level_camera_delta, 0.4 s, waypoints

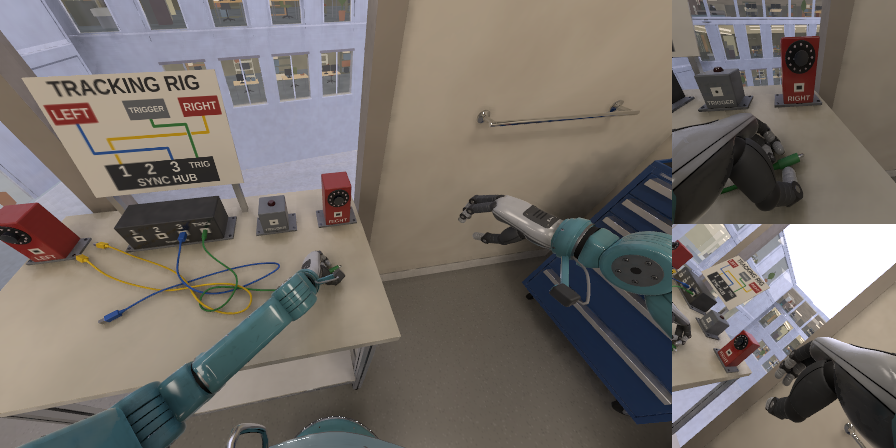R 283 355 337, -24 82 52, -50 -56 65, 29, tips 15 25 124, 24 69 125, 6 69 125. L -7 574 371, 56 78 27, 44 0 -90, 13, tips 17 -27 106, 18 -67 108, 6 -43 74. Base. Head 0 46. Camera 571, 0 72 70, 100 0 0

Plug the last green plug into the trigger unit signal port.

R500500500500500500499t500500500i500500500m500500500 L500500500500500500491t501496500i501509500m500500500
